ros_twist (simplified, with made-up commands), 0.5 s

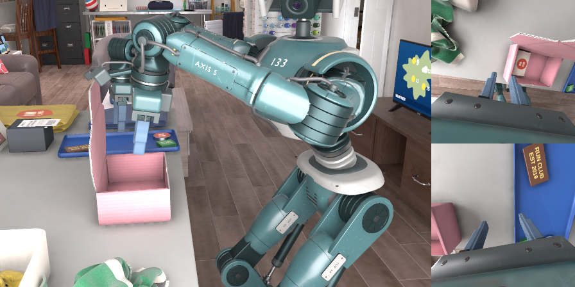R 485 -211 109, 10 1 -100, 3 -100 -1, 67. L 500 267 202, 14 -24 -96, -16 -96 21, 28. Base. Camera 625 1127 485, -29 -90 -32, -95 31 0

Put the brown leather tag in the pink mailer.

right_twist: {linear: {x: 0.160, y: -0.187, z: -0.040}, angular: {x: -0.01, y: 0.00, z: 0.22}}
right_gripper: {position: 0.067}
left_twist: {linear: {x: 0.000, y: 0.000, z: 0.000}, angular: {x: 0.00, y: 0.00, z: 0.00}}
left_gripper: {position: 0.028}
cmd_vel: {linear: {x: 0.000, y: 0.000}, angular: {z: 0.000}}
